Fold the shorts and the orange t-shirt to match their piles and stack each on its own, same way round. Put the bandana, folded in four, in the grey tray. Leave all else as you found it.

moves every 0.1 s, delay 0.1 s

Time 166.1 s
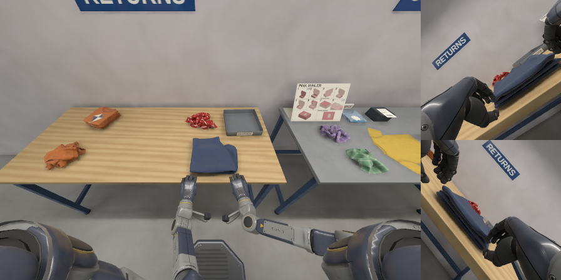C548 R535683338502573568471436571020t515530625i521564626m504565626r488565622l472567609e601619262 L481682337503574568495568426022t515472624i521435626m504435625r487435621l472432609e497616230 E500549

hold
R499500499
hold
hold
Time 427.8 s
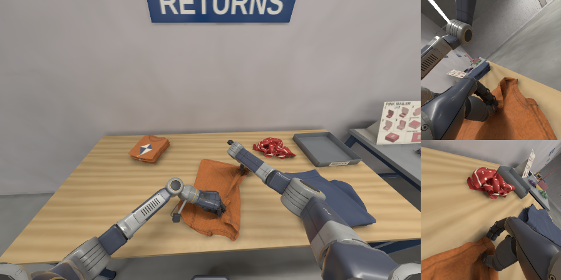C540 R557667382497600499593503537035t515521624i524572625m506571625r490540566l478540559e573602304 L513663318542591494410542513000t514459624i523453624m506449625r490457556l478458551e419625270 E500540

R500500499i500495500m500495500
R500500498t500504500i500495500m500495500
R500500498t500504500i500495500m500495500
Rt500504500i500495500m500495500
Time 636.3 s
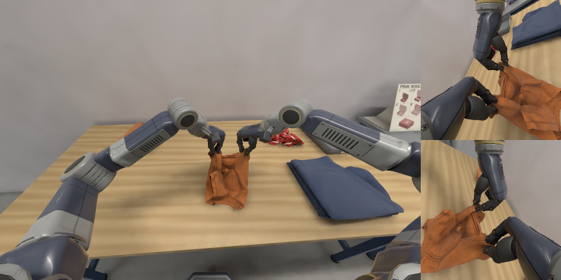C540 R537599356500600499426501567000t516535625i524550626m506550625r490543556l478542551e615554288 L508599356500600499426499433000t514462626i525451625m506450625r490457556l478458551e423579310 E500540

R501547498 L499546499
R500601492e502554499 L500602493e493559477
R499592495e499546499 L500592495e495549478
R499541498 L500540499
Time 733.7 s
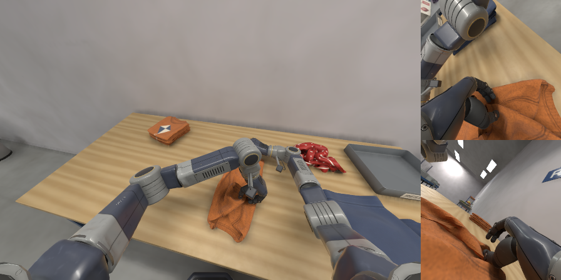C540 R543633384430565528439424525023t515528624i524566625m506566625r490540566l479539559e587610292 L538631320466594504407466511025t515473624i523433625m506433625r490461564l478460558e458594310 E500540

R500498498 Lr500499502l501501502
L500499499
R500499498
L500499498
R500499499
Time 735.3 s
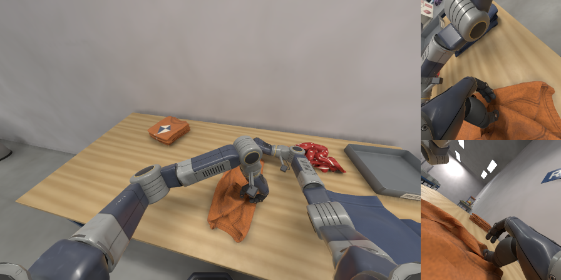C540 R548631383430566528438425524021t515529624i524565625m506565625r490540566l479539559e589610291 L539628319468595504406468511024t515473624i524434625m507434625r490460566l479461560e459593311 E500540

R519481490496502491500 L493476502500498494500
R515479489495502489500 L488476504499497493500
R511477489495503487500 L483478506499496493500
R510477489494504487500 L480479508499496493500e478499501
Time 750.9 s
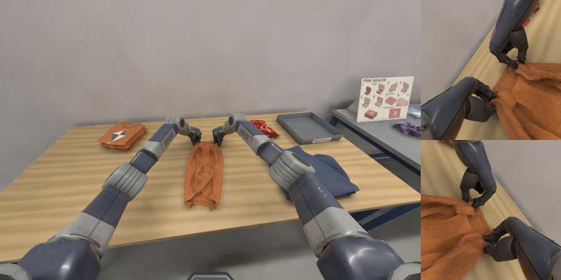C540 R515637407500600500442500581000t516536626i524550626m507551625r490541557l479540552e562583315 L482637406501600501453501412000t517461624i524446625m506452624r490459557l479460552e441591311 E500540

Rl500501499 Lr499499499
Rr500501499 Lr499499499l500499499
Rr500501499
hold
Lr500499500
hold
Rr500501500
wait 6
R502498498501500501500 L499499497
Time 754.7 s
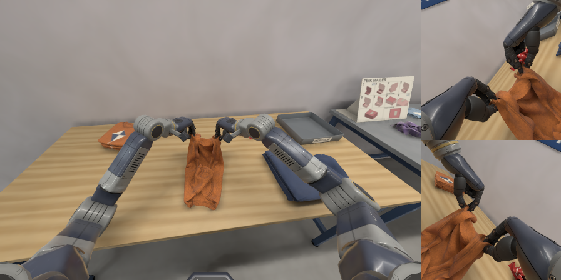C540 R514602379478593530446463576000t515536625i524550626m507552626r490543556l478542551e597593298 L480602380517593532456536418000t517460624i525445625m506453624r490457556l478458551e419608293 E500540

hold
hold
R501500495502500501500 L499500496502500499500
R501499490504500502500 L498499491505500498500
R501498485506500504500 L498498485507501496500
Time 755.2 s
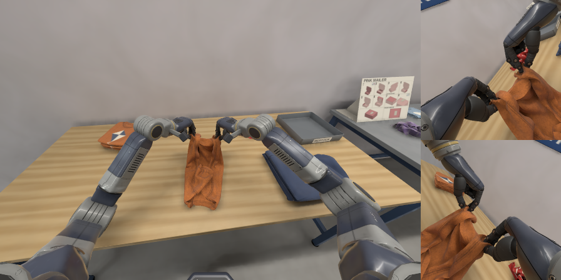C540 R514602378478592531447462575000t515536625i524550626m507552626r490543556l478542551e597593297 L480602379518593533456537418000t517460624i525445625m506453624r490457556l478458551e419609292 E500540

R502498481507499505500 L497497482508501495500
R502498479508499505500 L497498481509500496500
R502498480508500505500 L497498481508500496500
R502498484506500504500e504515482 L497499484506500496500
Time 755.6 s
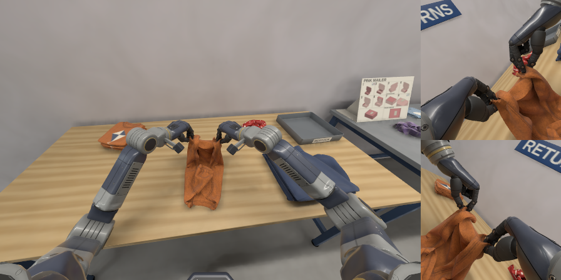C540 R515601371472587540449451570000t515536625i524550626m507552626r490543556l478542551e600602290 L479601373523587543458549424000t517460624i525445625m506453624r490457556l478458551e419617283 E500540

R501499489504500503500t506546474e503509488 L498499489505500497500
R500500494 L499499494
hold
R500499499
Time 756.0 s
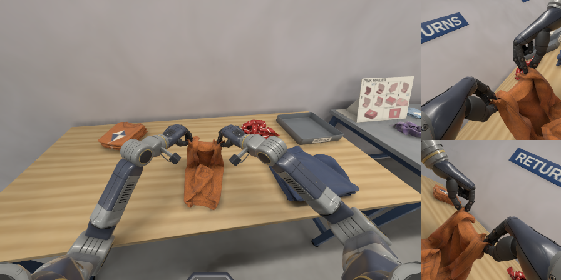C540 R515600367468583546452444567000t515537625i524550626m507552626r490543556l478542551e601607284 L479600369527583550461556427000t517460624i525445625m506453624r490457556l478458551e420623276 E500540

hold
hold
B499500500
B490500500
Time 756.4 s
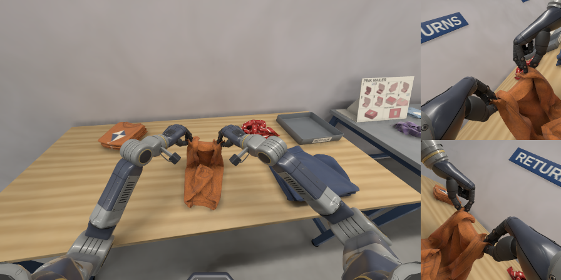C540 R515600367468583546451444567000t516537625i524550626m507552626r490543556l478542551e601607284 L478600369527583549460556427000t517460624i525445625m506453624r490457556l478458551e420622276 E500540

B475501500
B461502501
B454502501
B456501501
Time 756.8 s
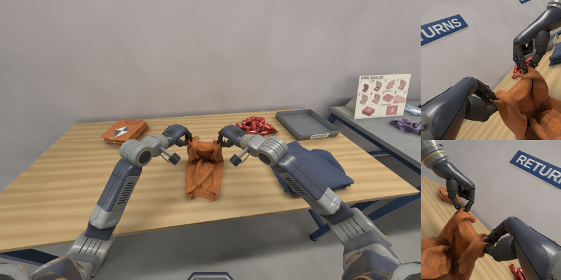C541 R515600366468583545451444567000t516537625i524550626m507552626r490543556l478542551e601607285 L478600368527583549460556427000t517460624i525445625m506453624r490457556l478458551e420622277 E500540

B467501501
B484501501
hold
hold
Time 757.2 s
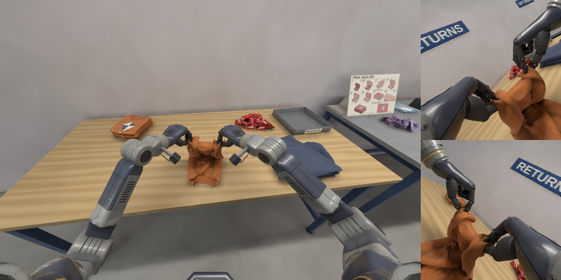C540 R515600368468583546452444567000t516537625i524550626m507552626r490543556l478542551e601607286 L479600370527583550460556428000t517460624i525445625m506453624r490457556l478458551e420623278 E500540

hold
hold
hold
hold
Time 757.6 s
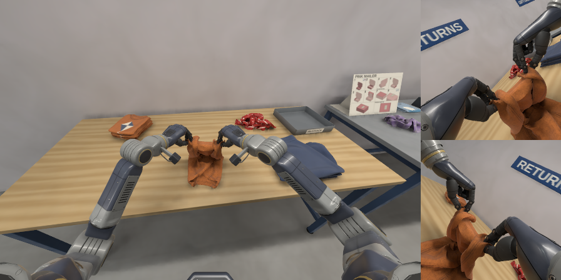C540 R515600367468583546451444567000t516537625i524550626m507552626r490543556l478542551e601607284 L478600369527583549460556427000t517460624i525445625m506453624r490457556l478458551e420622276 E500540

hold
hold
hold
hold
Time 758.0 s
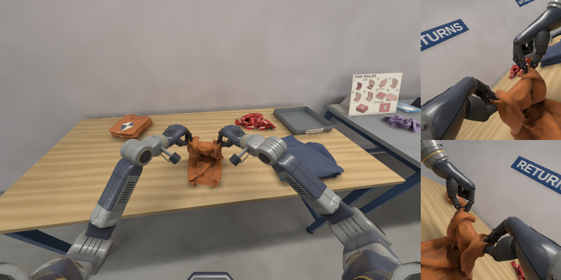C540 R515600367468583545451444567000t516537625i524550626m507552626r490543556l478542551e601607284 L479600369527583549460556427000t517460624i525445625m506453624r490457556l478458551e420622276 E500540

R500503495501500501500 L500503496502500499500
R500507492503500502500 L500507493503500498500
R501512489505500503500 L500511490504500498500
R501515486505500504500 L499515488506500497500
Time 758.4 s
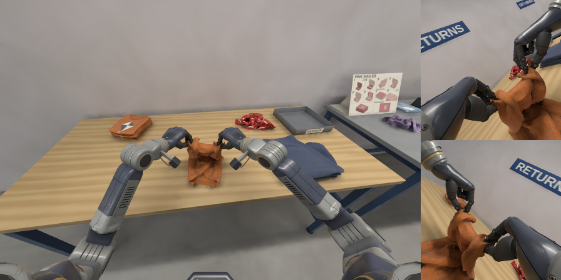C540 R515602365466581548453441566000t516537625i524550626m507552626r490543556l478542551e601610281 L479602367528581552461559429000t517460624i525445625m506453624r490457556l478458551e421625272 E500540

R500516485505500504500 L499517487507500497500
R500517486506500504500 L499517487506500497500
R500518488505500504500 L500518488505500497500
R500518489504500503500 L500518489504500497500
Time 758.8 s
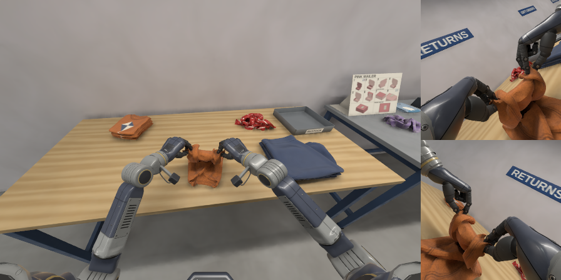C540 R515610360461574554457433561000t515537625i524550626m507552626r490543556l478542551e598620268 L478610363532575559464567435000t517460624i525445625m506453624r490457556l478458551e429633258 E500540

R500519489503500502500 L499518490503500498500
R500518489503500502500 L499518491503501499500
R500515492 L499515492502501499500
R500511495501500501500 L500511494502500499500
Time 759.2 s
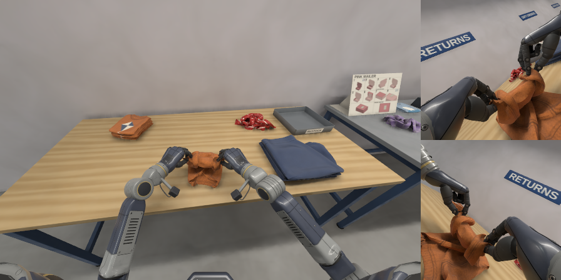C540 R515617356459570558459429557000t515537625i524550626m507552626r490543556l478542551e595626256 L478618359534571562466571438000t517460624i525445625m506453624r490457556l478458551e439637246 E500540

R499506497 L500506497
hold
hold
hold
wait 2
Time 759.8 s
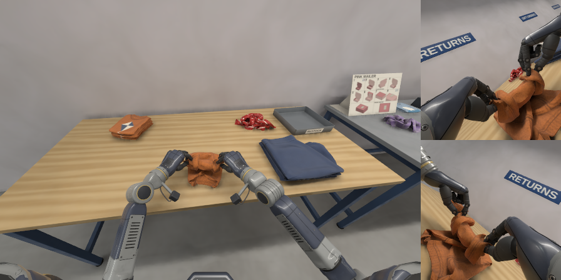C540 R515620355458570558460428557000t515537625i524550626m507552626r490543556l478542551e594626254 L478620358534570563466572439000t517460624i525445625m506453624r490457556l478458551e444637242 E500540

R500499499501500500500
hold
R500501499 L500501499
R500504498 L500503498
R500507498499500499500 L500506498499500500500
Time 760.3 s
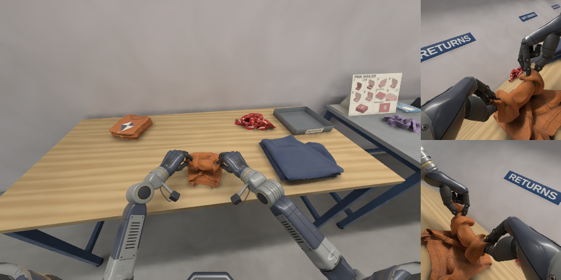C540 R515620355458569559460428557000t515537625i524550626m507552626r490543556l478542551e594626253 L478620358534570563466572439000t517460624i525445625m506453624r490457556l478458551e444637242 E500540

R500509498 L501509498
R499511498499500499500 L501511497499500501500
R499512498499500499500 L501511497499500501500
R499510498499500499500 L500509498
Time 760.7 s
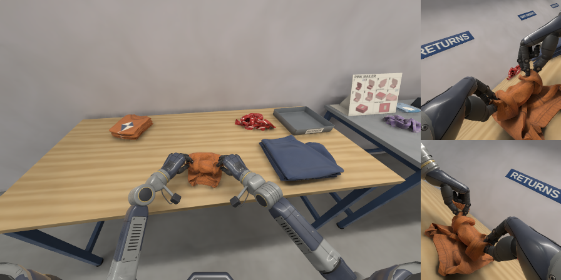C540 R515625354459571558459429558000t515537625i524550626m507552626r490543556l478542551e594627252 L479624357534571562466571438000t517460624i525445625m506453624r490457556l478458551e447638240 E500540

R500508499 L500507498499500500500
R500505499499500500500 L500505498
hold
hold
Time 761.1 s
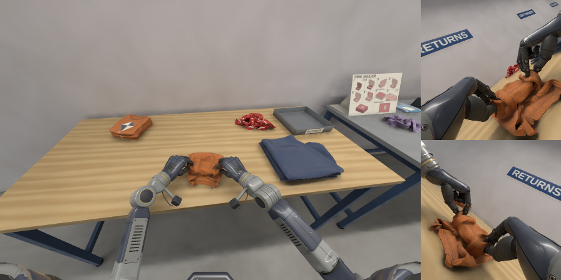C540 R515628354460572557459431559000t515537625i524550626m507552626r490543556l478542551e594627251 L479628357534572561466570437000t517460624i525445625m506453624r490457556l478458551e449638239 E500540

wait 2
R500499498t505540479i494482491m498483489r500499501l500500501 L499499499t503467482i495517493m499512492r500500501l500500501
R500498498t502519491i499500499m499497495r500498504 L499498498t500486493i498504497m500498498r500502504l501502503
R500498498t500495498i500513500m500512499r500498507l501498504 Lt498509499i499490499m501483501r500502507l501502507
R500498498t499487499i500516500m500516500r500498508l501498507 L499498498t498516501i500487500m501480502r500502508l501502507
R501498498t499483500i499517499m500516501 L499498498t497520501i500487500m501480502
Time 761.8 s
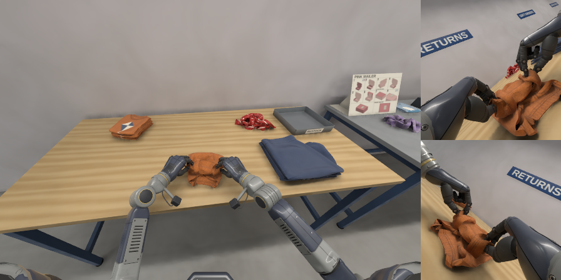C540 R515628354460572557459431559002t516539624i524556626m506556624r490541560l478541553e594627251 L479627357534572561466570437000t518459623i524442625m506448623r490459560l479460554e449638239 E500540

R501498498t500490501i499509499m500508501r500500502 L499499498t499511501i500493501m500491501r500501503
Ri499502499m500502500r500500501l500500502 L499499497t500503500i500499500m500498500l500500501
R500499498t500501500m500499500 Lr500500501
R501498497t500501500 L499498498t500499500
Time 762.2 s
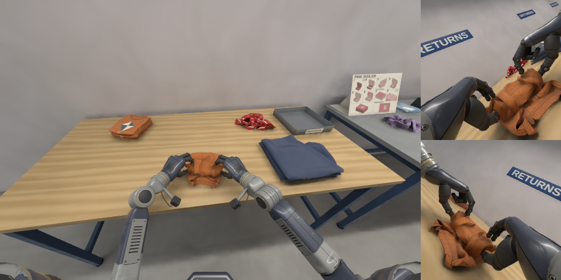C540 R515627353460572557459430559032t515524624i523570625m506570625r490540565l479539559e595627251 L478627356534572561466570437032t515477624i524430625m507430625r490460566l479461559e450638238 E500540

Rm500499500 Lm500501500
Lt500496500i500501500m500502500
Lt501490498i500504499m500505499r500500497l501500498
L500499499t501484496i499508498m499507497
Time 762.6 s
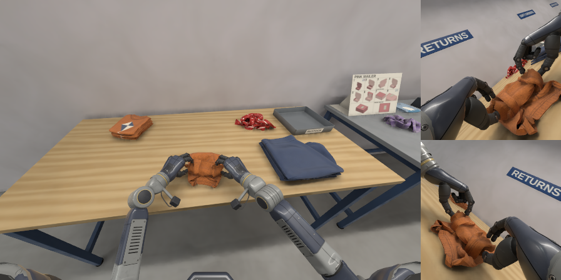C540 R515627353460572557459430559030t515524624i523569625m506569625r490540566l479539559e595627250 L478626356534572561466570437029t515475624i523431625m507431625r490460566l478461559e450638238 E500540

Lt500504501i500499501m500498501r500500501l500500501
Lt499509502r500500502
Li501495501
Lm500499500
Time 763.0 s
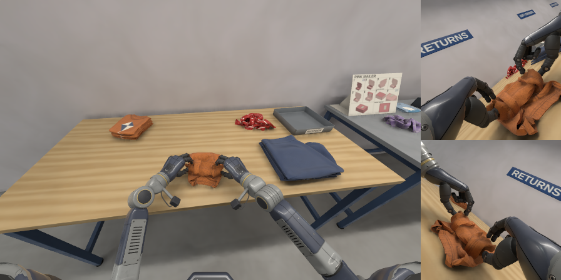C540 R515627353460572557459431559030t515524624i523569625m506569625r490540566l479539559e595627250 L478626356534572561466570437024t515472624i523433626m506432625r490460566l479461559e450638238 E500540

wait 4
L499500499
hold
hold
hold
R503499493 L497499493499500501500
R507497487499500499500 L494498487
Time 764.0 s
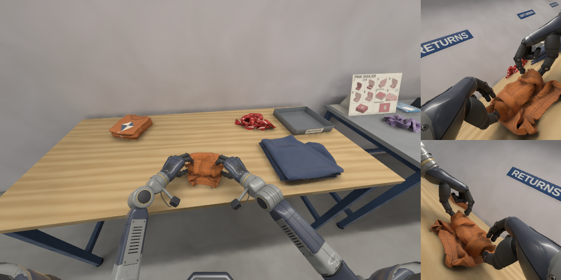C540 R515627353460572557459431559030t515524624i523569625m506569625r490540566l479539559e595627250 L478626356534572561466570437029t515475624i524431625m506431625r490460566l478461560e450638238 E500540

R512494483 L490495482498500501500
R515492483497500498500 L487491482497500501500
R516487491494499496500 L485487489494501503500
R515483499491498493500 L484484497491502505500
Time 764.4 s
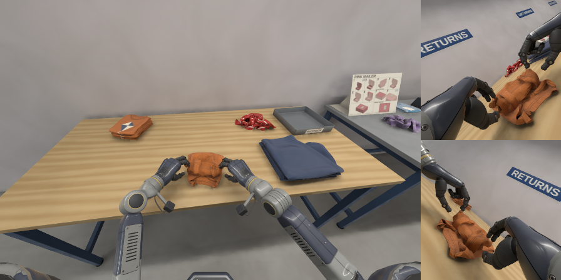C540 R520625347461574555458432560030t515524624i523569625m506569625r490540566l479539559e599624245 L474624349532574559465567435029t515475624i524431625m506431625r490460566l478461560e457637235 E500540

R514479502489498492500e528471532 L484480500489502507500e433496532
R514476502489498492500e529465535 L485477500488502507500e428488538
R512476502490497492500e525462535 L488478500488502507500
R510479503490496492500 L494480502489504506500
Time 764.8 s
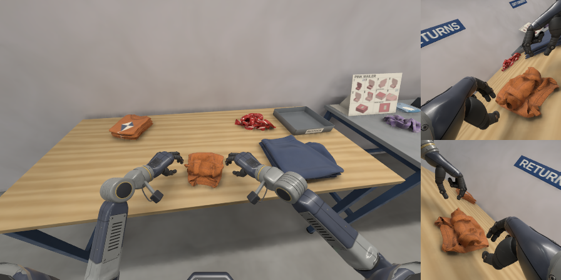C540 R527617347468585542449447568030t515524624i523569625m506569625r490540566l479539559e611612257 L467617348526585546457553427029t515475624i524431625m506431625r490460566l478461560e433635247 E500540

R508483507491495491500 L495483507490505507500
R506485512491494491500 L496485512490506507500
R505486518491494492500 L496486517490506507500
R504486522491494492500 L496486521490506507500
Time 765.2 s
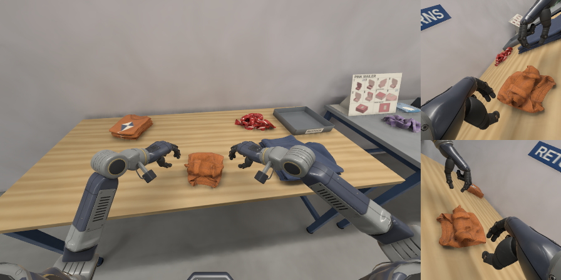C540 R531609349478594527438465570030t515524624i523569625m506569625r490540566l479539559e618595272 L464610351519594529447535423029t515475624i524431625m506431625r490460566l478461560e413623266 E500540

R503488525491494492500 L497487525490506507500
R501489527492494492500 L498489526491506507500
R500492523493495493500 L499492523493505506500
R499495516495497495500 L499494517495503504500
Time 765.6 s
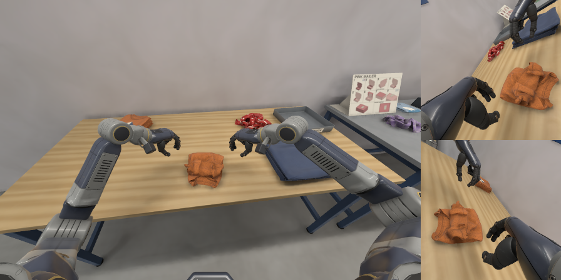C540 R533605360488599512428483568030t515524624i523569625m506569625r490540566l479539559e614581287 L463605361511599513437517424029t515475624i524431625m506431625r490460566l478461560e407607284 E500540

R499497508 L500496508498502502500
R500498501500499499500 L500498501500501501500
hold
hold
